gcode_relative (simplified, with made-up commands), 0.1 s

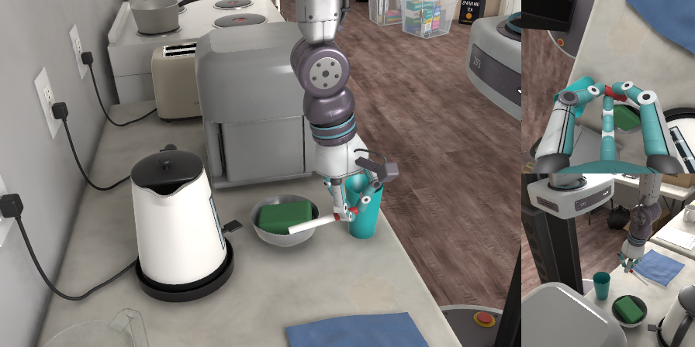R 320 -2 117, -21 0 -98, 98 -2 -21, 11, tips 0 -11 122, 11 7 122, -11 6 122. Camera 505 572 549, -8 -85 -52, -99 14 -7

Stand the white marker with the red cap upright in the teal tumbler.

G91 G1 X-8.7 Y-9.0 Z16.6 A0.9 B6.3 C-1.8 S0.0
